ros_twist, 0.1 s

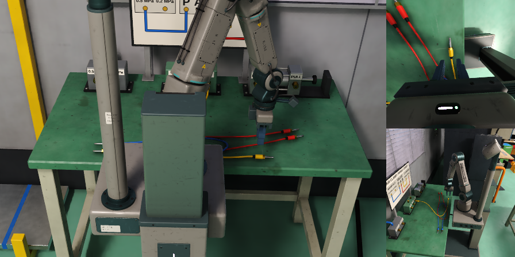R 254 -256 84, -1 0 -100, -100 3 1, 28. Base. Camera -1000 -41 1008, 81 0 -58, 1 -100 2

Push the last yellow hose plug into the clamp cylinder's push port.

twist: {linear: {x: -0.009, y: -0.012, z: -0.081}, angular: {x: 0.00, y: 0.00, z: 0.00}}
gripper: {position: 0.028}
cmd_vel: {linear: {x: 0.000, y: 0.000}, angular: {z: 0.00}}
